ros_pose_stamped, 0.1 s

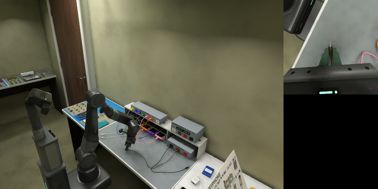R 361 -83 32, -15 21 -97, 82 57 0, 10. Base. Camera -331 -908 1013, 65 63 -43, 70 -72 1
pose: {position: {x: 0.3613, y: -0.0834, z: 0.0324}, orientation: {x: -0.460, y: -0.878, z: -0.061, w: 0.115}}
gripper: {position: 0.0104}
base: {forward: 0.0000, left: 0.0000, turn_left: 0.000}

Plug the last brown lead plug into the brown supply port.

pose: {position: {x: 0.3785, y: -0.1042, z: 0.0561}, orientation: {x: -0.528, y: -0.839, z: -0.070, w: 0.110}}
gripper: {position: 0.0004}
base: {forward: 0.0001, left: -0.0001, turn_left: 0.000}
